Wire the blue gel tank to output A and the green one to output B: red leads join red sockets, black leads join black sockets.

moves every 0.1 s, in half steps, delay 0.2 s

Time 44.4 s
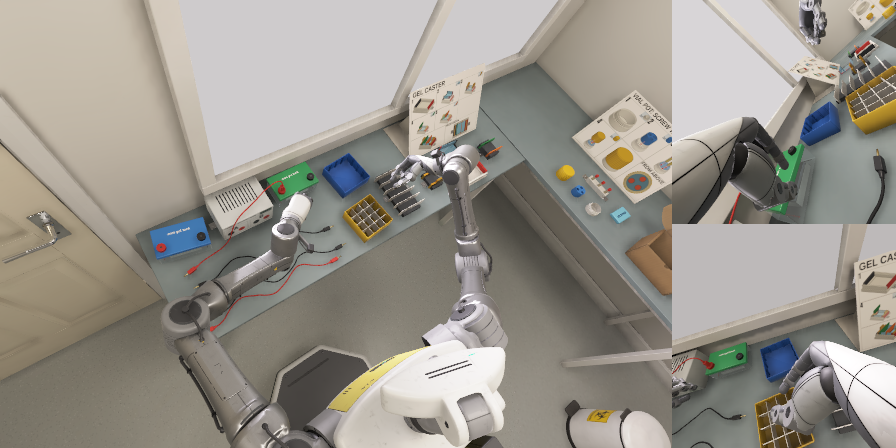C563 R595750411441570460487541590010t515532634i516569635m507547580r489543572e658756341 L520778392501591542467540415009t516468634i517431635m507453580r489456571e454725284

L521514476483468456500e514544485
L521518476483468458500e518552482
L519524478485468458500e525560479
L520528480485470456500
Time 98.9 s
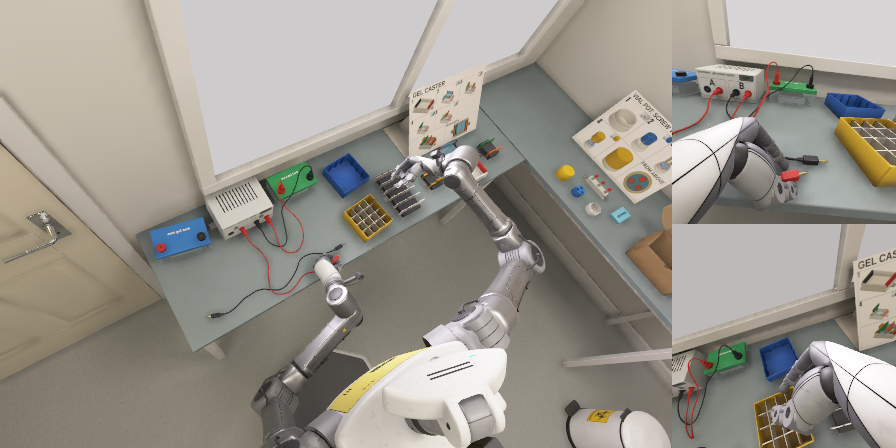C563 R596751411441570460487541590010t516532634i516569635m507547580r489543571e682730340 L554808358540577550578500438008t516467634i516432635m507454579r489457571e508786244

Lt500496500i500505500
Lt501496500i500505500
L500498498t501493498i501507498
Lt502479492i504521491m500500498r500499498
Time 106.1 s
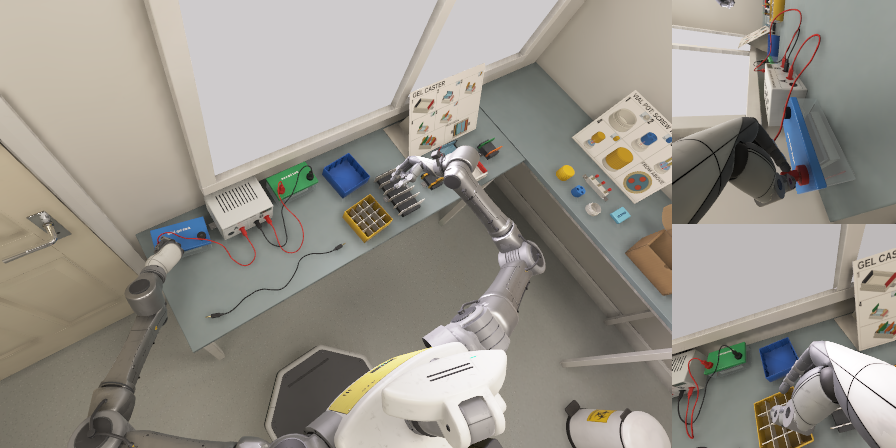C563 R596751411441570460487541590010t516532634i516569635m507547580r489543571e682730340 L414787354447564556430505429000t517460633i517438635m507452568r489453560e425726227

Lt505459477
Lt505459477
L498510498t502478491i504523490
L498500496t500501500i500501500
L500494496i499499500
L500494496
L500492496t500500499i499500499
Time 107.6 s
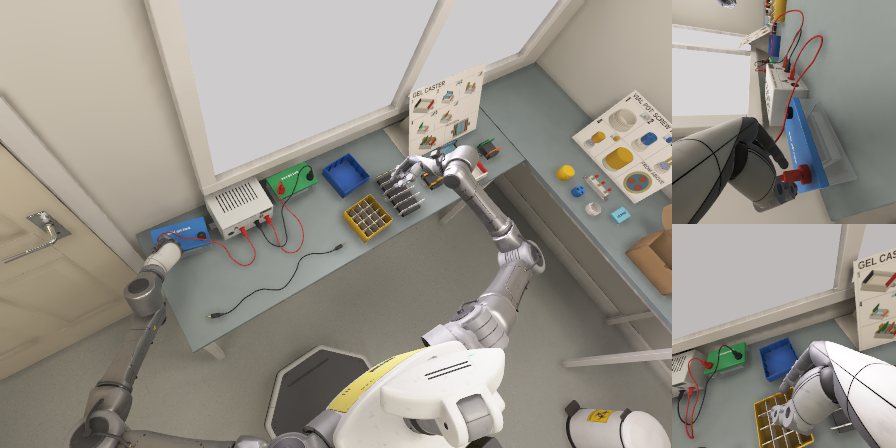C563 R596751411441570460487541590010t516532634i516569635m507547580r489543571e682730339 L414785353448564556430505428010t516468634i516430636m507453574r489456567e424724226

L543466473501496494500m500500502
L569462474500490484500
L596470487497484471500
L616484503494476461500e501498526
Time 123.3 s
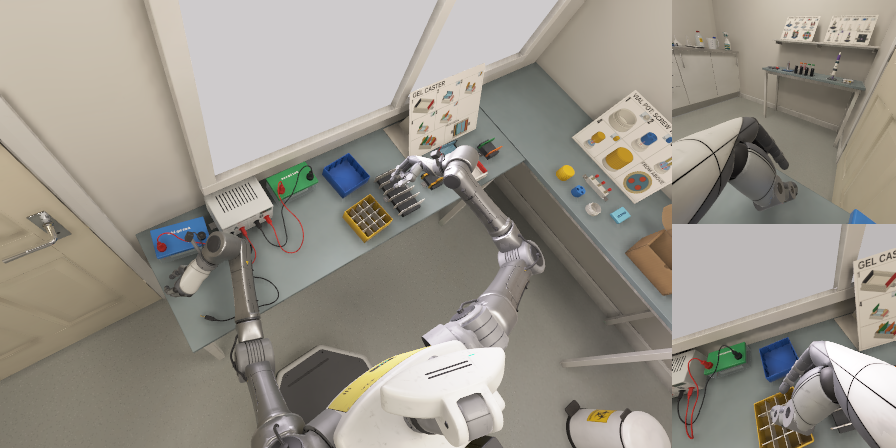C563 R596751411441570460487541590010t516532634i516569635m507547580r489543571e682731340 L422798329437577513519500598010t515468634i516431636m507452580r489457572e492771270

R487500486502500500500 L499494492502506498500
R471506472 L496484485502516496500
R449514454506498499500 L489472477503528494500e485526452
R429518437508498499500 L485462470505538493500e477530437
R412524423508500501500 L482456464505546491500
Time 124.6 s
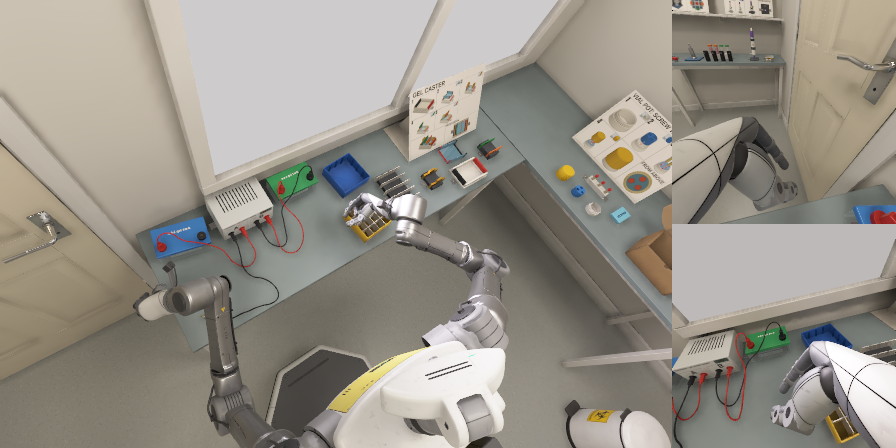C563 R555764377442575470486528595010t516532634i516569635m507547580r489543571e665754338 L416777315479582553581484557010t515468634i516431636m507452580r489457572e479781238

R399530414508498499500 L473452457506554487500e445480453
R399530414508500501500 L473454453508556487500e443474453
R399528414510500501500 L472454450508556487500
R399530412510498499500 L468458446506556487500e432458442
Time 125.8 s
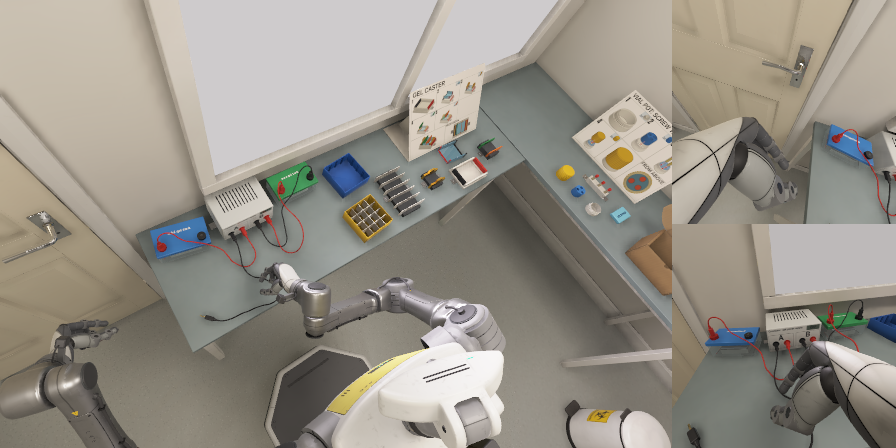C563 R491783324443581485485508599010t516532634i516569635m507547580r489543571e601781321 L402752286558571540580461454010t515468634i516431636m507452580r489457572e443756200

R421536434506498501500e430492460
R441542457504498500500e451492470 L504498498500500500500
R464546480e476496483
R484534496
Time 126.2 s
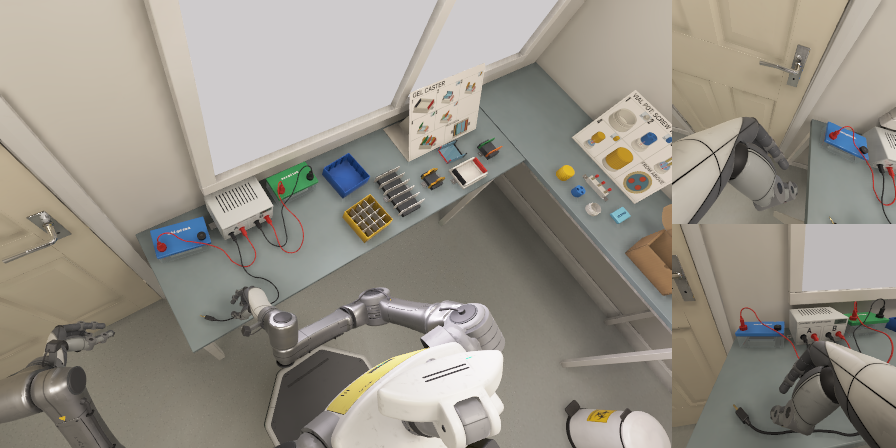C563 R472791308444582491485501599010t516532634i516569635m507547580r489543571e583780312 L401751285560570538578460451010t515468634i516431636m507452580r489457572e442754198

R498516502500500502500
hold
hold
R502498500
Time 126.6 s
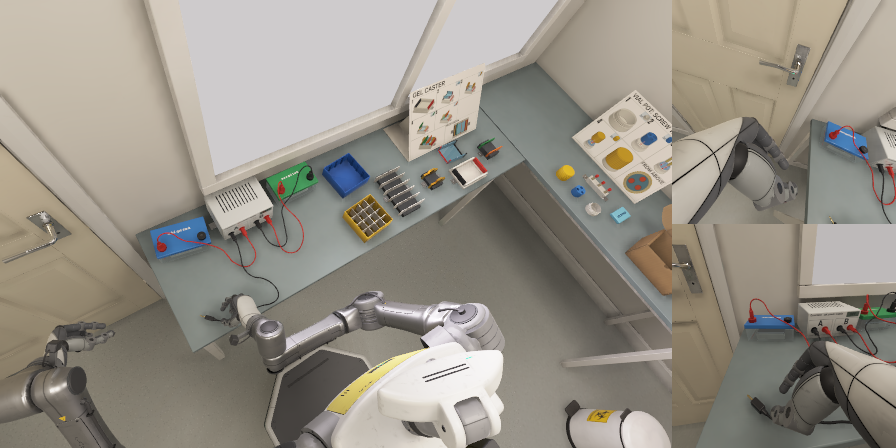C563 R466798306444582491485500599010t516532634i516569635m507547580r489543571e580780309 L401751285560570538577460451010t516468634i516431636m507452580r489457572e442754198

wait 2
R504498502 L506498501
hold
L506498501
hold
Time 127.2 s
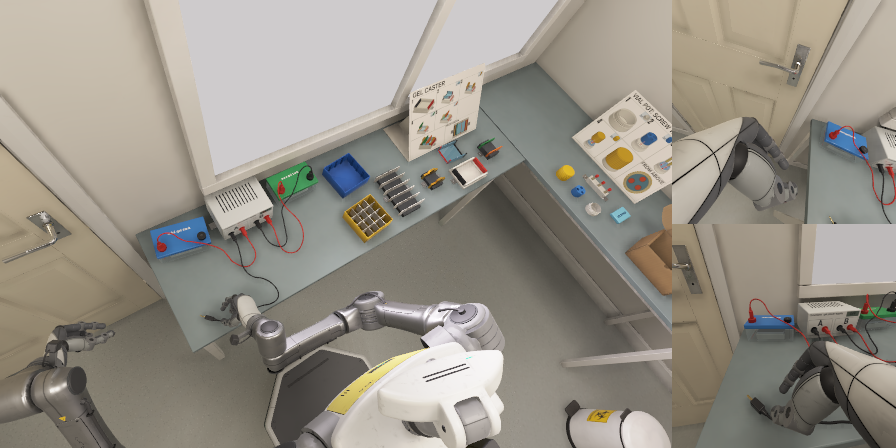C563 R466798306443582491485500599010t516532634i516569635m507547580r489543571e580780309 L402751285560570538577460451010t515468634i516431636m507452580r489457572e442754198

hold
R490506497e482490512
R475514493e467478522
R464520494500502500500e457472525
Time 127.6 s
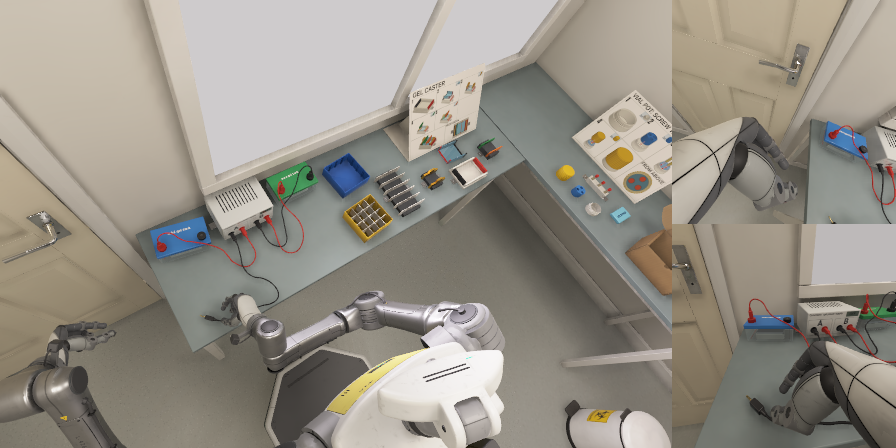C563 R466798306443582491485500599010t516532634i516569635m507547580r489543571e580780309 L402751285560570538577460451010t516468634i516431636m507452580r489457572e442755198

R465524492e458472519
R472526495e466478514
R484522498e479482512
R494520499e486486513
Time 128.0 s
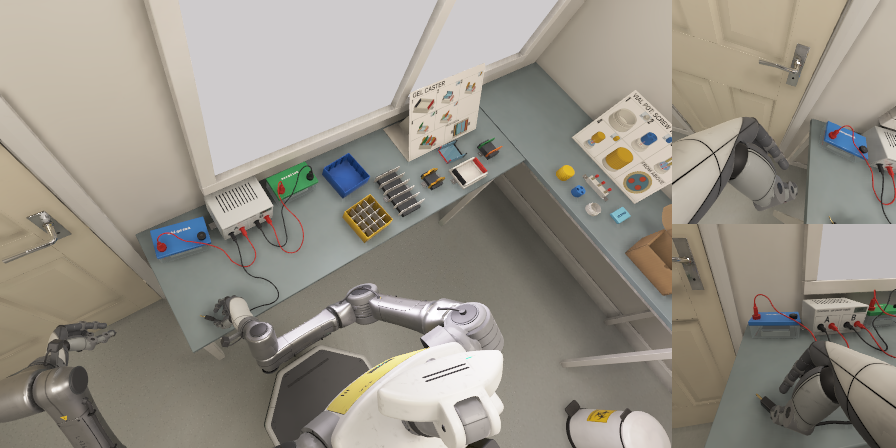C563 R459802305443582492486500599010t516532634i516569635m507547580r489543571e573775314 L402751285560570538577460451010t515468634i516431636m507452580r489457572e442755198

R498518502e489488511
R500512502e493494507
hold
hold
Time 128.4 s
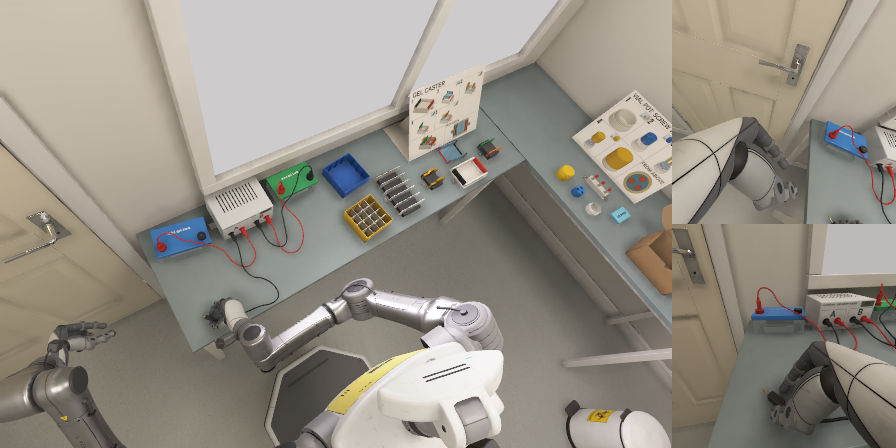C563 R456807305443582492486500599010t516532634i516569635m507547580r489543571e570773316 L402751285560570538577460451010t515468634i516431636m507452580r489457572e442754198

hold
R500498500t500503500i500497500e491494505
R500494500t501504500i501496500e489488511
R500494500t501504500i501495500e486486515
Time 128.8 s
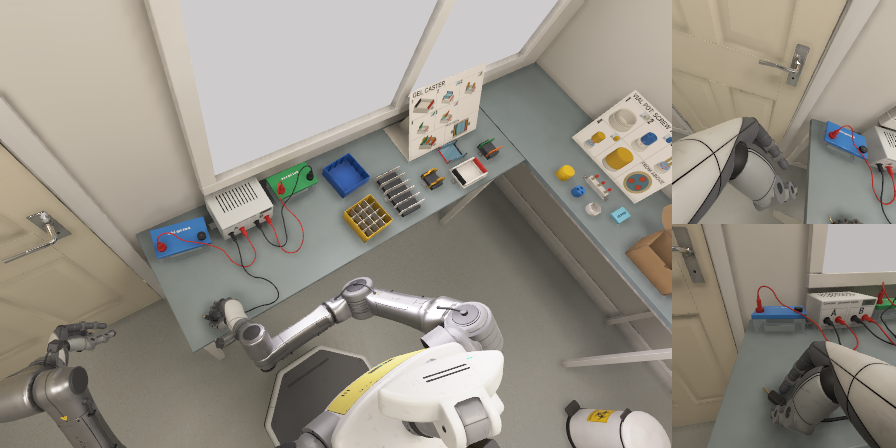C563 R456807305443582492485500599009t516533634i516569635m507547580r489543571e570772317 L402751285560570538577460451010t515468634i516431636m507452580r489457572e442755198

Rt500504500i500495500e488486515
R502496500t501504500i500495500e488486515
Rt501513496i502488496m500500499r500500499e490486513
Rt503526489i505475488m500500497r500500497
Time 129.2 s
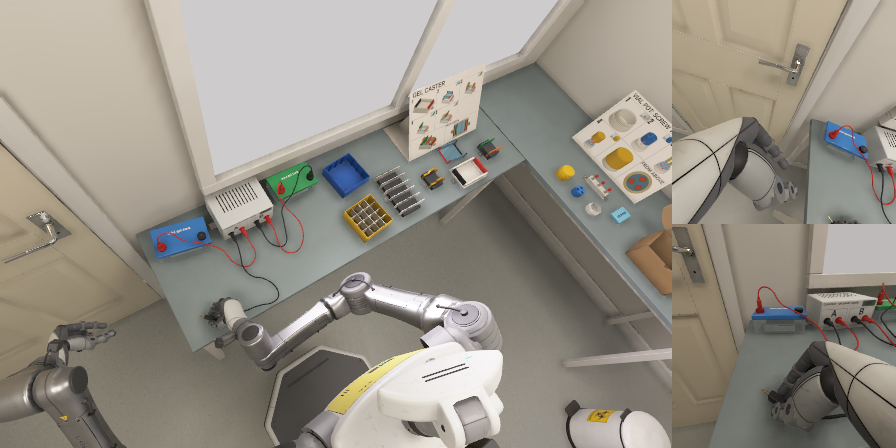C563 R456807305443582492486500599004t516536634i517565636m507547580r489543571e568770320 L402751285560570538577460451010t516468634i516431636m507452580r489457572e442755198

Rt504536481i507465480m500500496
Rt504535482r500500497
Rt504535483i507465481m500500497r500500497
Rt504535483m500500497r500500497
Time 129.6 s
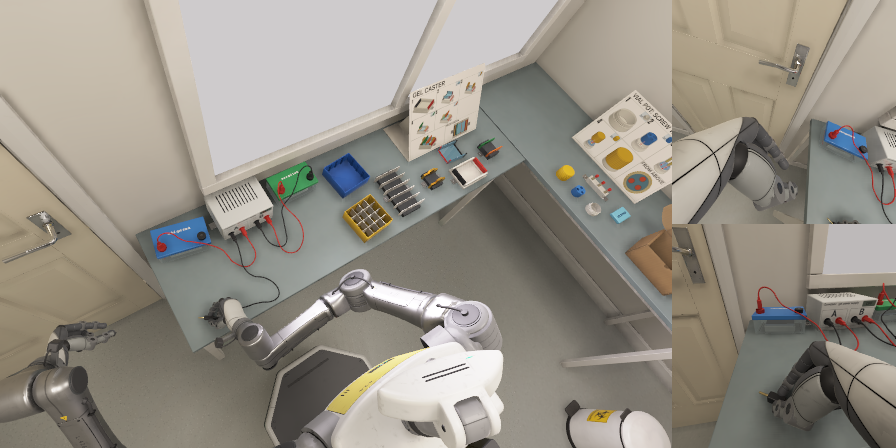C563 R456807305443582492486500599000t517539633i517562635m507547577r489543568e567768321 L402751285560570538577460451010t516468634i516431636m507452580r489457572e442754198

R502484498t504535483m500500497r500500497
R502462500t504535482m500500497r500501497
R499442508506494497500t504535482m500500497r500501497e485478524
R496428520519482492500t504535482m500500497e479460544
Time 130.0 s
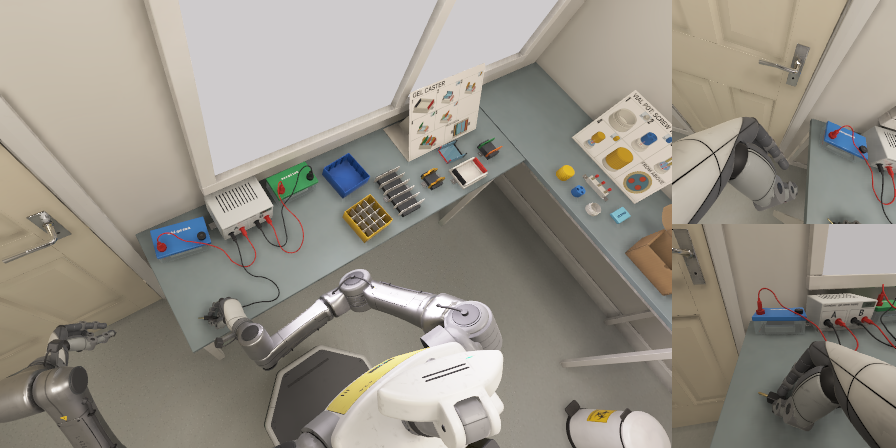C563 R456805305443582492485500599000t517539633i518562635m507547573r489543564e567768322 L402751285560570538577460451010t515468634i516431636m507452580r489457572e442755198

R492432531530472487500t504535483m500500497r500501498e477446558
R491446539536464484500t504534483i507465480m500501497e479438564
R491458543540462483500t504534483r500501499
R489460545540460483500t504535483r500502499
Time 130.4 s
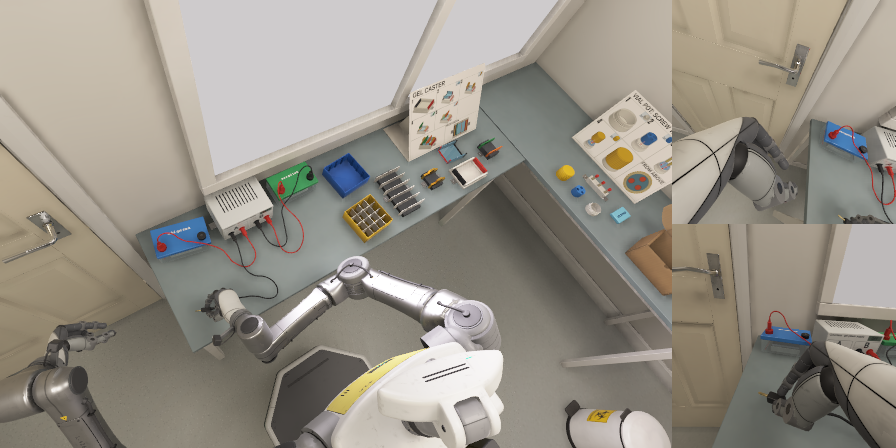C563 R455792310450586497471487595000t517540633i518562635m507547569r489545561e564761329 L402751285560570538577460451010t515468634i516431636m507452580r489457572e442755198

R489462543540460483500t504535483
R491462543540460483500t504535483e489424557
R491462543540460483500t503535483e490420555
R491464543540462483500t503535483e492420549
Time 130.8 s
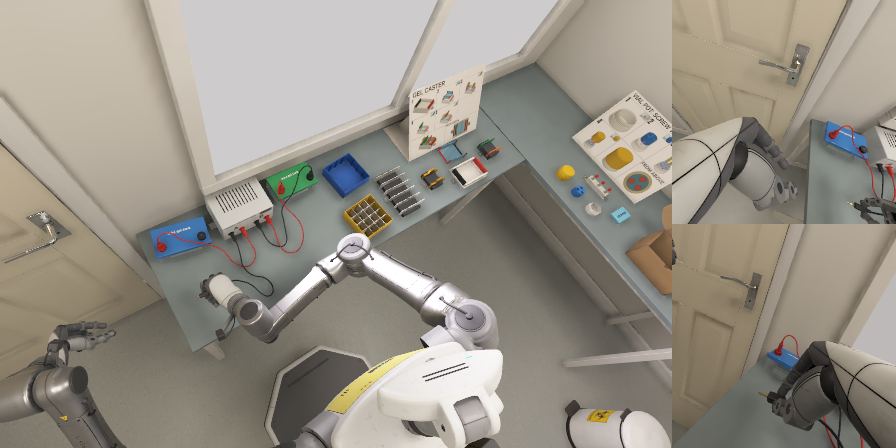C563 R452785320461591511443467575000t517540633i517562635m507548568r489547560e562748342 L402751285560570538577460451010t515468634i516431636m507452580r489457572e442755198

R491466543540460483500t503535483
R491468545538460482500t503535483
R492474547538460482500t503534483
R492478547540462483500t503534483
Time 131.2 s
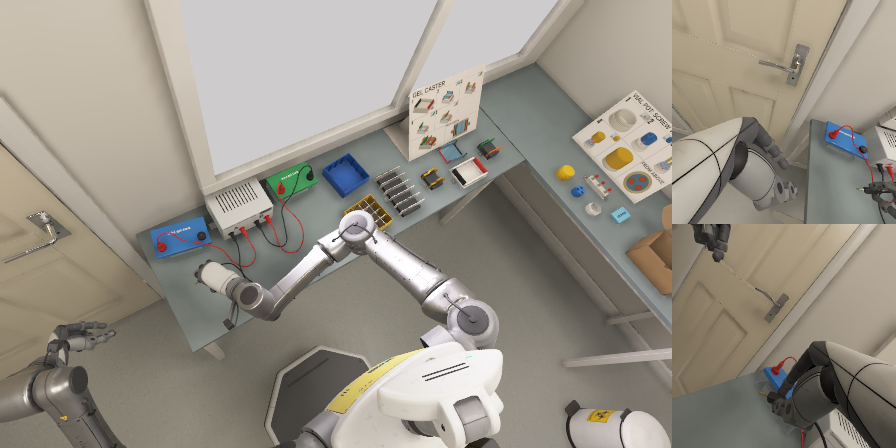C563 R450778330467590528421458544000t517540633i517562635m507548568r489547560e560731353 L402751285560570538577460451010t515468634i516431636m507452580r489457572e442755198

R492480549540462483500t503534483e499426526
R490484551540460483500t503535483e497426522
R490488551538460482500t503534483
R492492551539460480500t503534483
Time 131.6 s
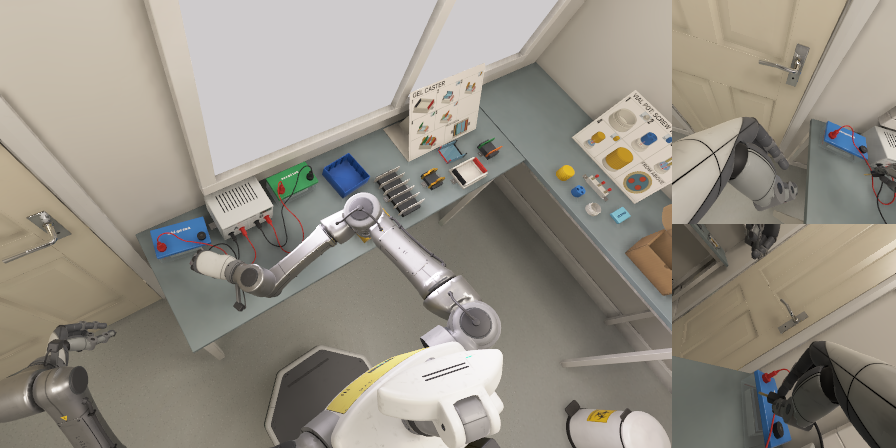C563 R448773341469584545408462507000t517540633i517562635m507548568r489547560e560717360 L402751285560570538577460451010t515468634i516431636m507452580r489457572e442755198

R494494554541460481500t503534483
R494494554540460483500t503534483
R492494555538460482500t503534483e492458501
R494496556538462482500t503534483e492464499
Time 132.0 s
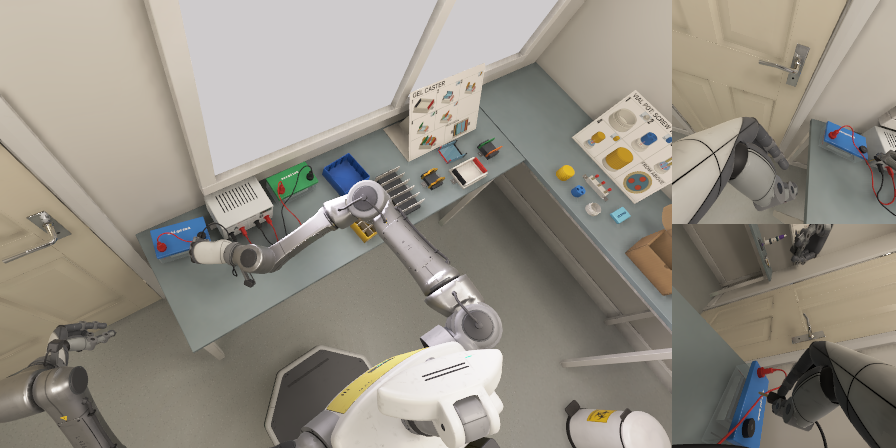C563 R445772352465573559407478470000t517540633i517562635m507548568r489547560e560704363 L402751285560570538577460451010t515468634i516431636m507452580r489457572e442755198

R494502548536466484500t503534483e494480497
R498514536530470487500t503534483e493498495
R499524522521476490500t504536482i507464480e493518495
R501534510515484492500t504536482
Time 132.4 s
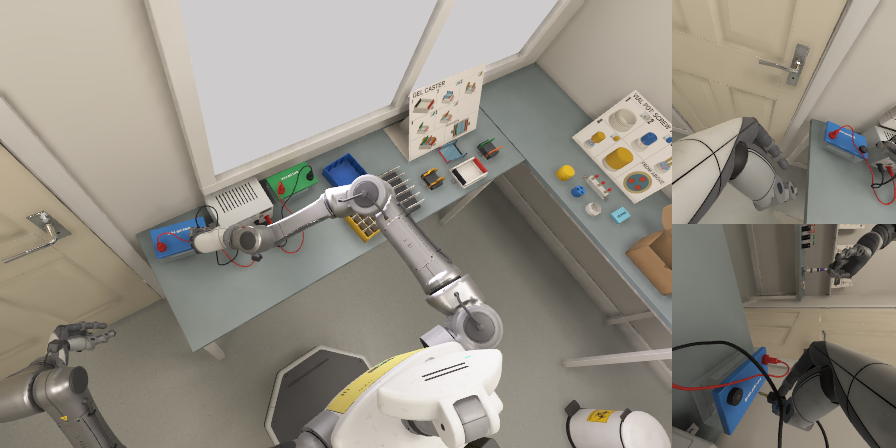C563 R443772363456560566417501444000t517540633i517562635m507548568r489547560e560696363 L402752285560570538577460451010t516468634i516431636m507452580r489457572e442755198

R504534502509492495500t504536482
R502514500t505536482i507464480
Rt505536482
Rt505536482
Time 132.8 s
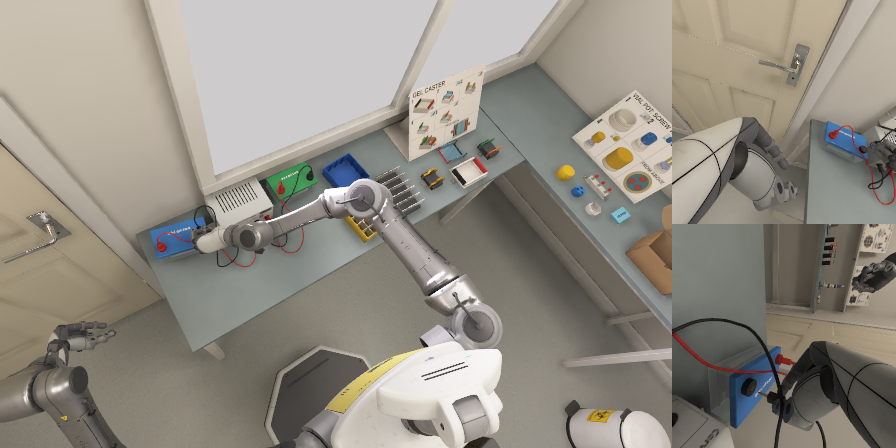C563 R443778366452556568424511437000t517540633i518562635m507548568r489547560e559700362 L402751285560570538577460451010t515468634i516431636m507452580r489457572e442755198

Rt504536482
Rt504536482
R504498498t504536482
Rt504536482
R504496496t504536482
Rt504536482
Rt504536482
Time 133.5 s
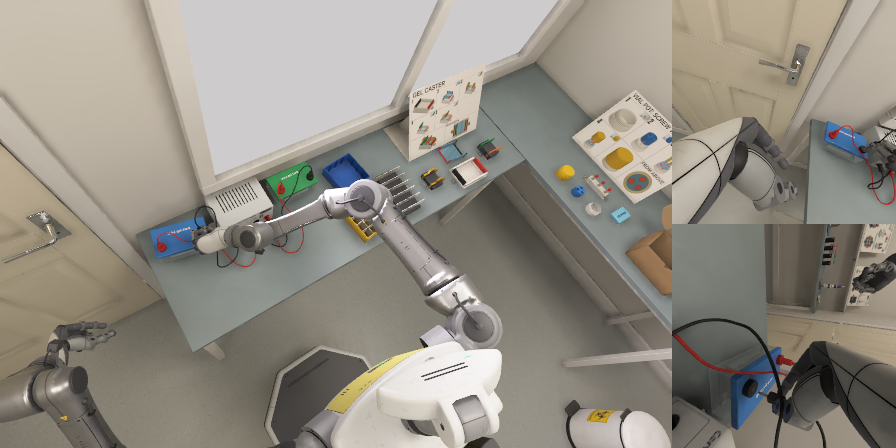C563 R443778366452556567423511437000t517540633i517562635m507548568r489547560e559701362 L402751285560570538577460451010t515468634i516431636m507452580r489457572e442755198

R502498500t504536482
R502500500t504536482
R500506500500498502500t504536482
R500514502498498504500t504536482
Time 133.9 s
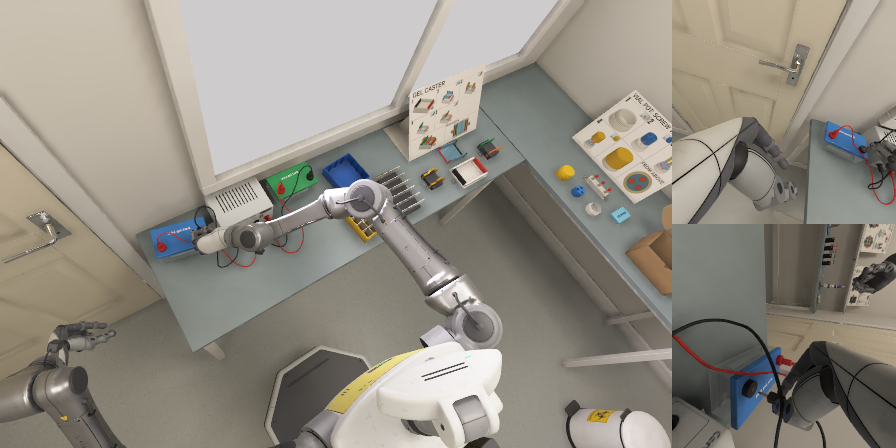C563 R443778366452556568423511437000t517540633i517562635m507548568r489547560e559700362 L402751285560570538577460451010t515468634i516431636m507452580r489457572e442755198

R502518502t504536482
R504516500t504536482
R502512498t504536482
R502512500t504536482
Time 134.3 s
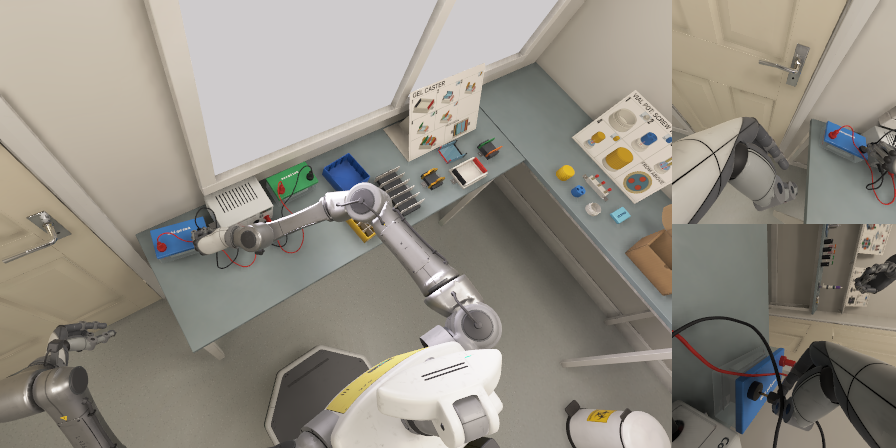C563 R442782366451556566424509436000t517540633i517562635m507548568r489547560e560706362 L402751285560570538577460451010t515468634i516431636m507452580r489457572e442755198

R504508500t504536482
Rt504536482
R502502500t504536482
Rt504536482
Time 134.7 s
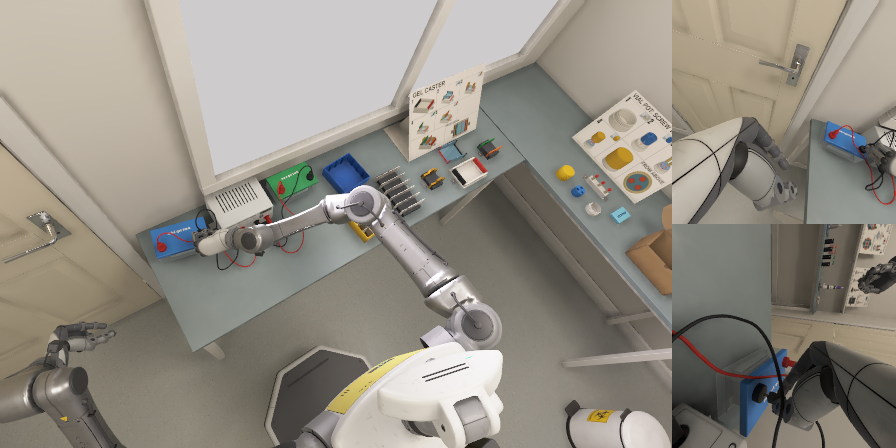C563 R442784366451556567424509436000t517540633i517562635m507548568r489547560e560708362 L402751285560570538577460451010t515468634i516431636m507452580r489457572e442755198

Rt504536482
Rt505537481i508463479
R504504500t506541478i509460476
R504510500t506541477i509459475
